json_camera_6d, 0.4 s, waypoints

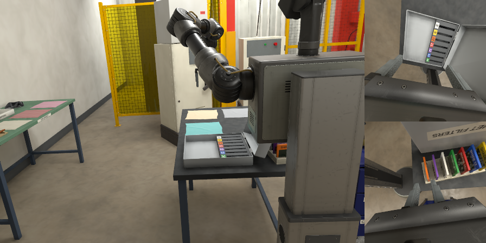R 616 -14 1344, -52 83 22, -8 -30 95, 29. L 141 -197 1459, 6 95 31, 100 -5 -6, 110. Base. Camera 662, -6 -95 -31
{"right": {"position": [0.616, -0.014, 1.344], "rotation": [-0.850, -0.479, -0.220, -0.078, -0.299, 0.951], "gripper": 0.029}, "left": {"position": [0.141, -0.197, 1.459], "rotation": [0.040, -0.311, 0.949, 0.997, -0.046, -0.057], "gripper": 0.110}, "base": [0.000, 0.000, 0.000]}

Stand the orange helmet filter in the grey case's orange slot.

{"right": {"position": [0.569, 0.101, 1.381], "rotation": [-0.853, -0.473, -0.222, -0.078, -0.305, 0.949], "gripper": 0.029}, "left": {"position": [0.141, -0.197, 1.459], "rotation": [0.040, -0.311, 0.950, 0.997, -0.047, -0.058], "gripper": 0.110}, "base": [0.000, 0.000, 0.000]}
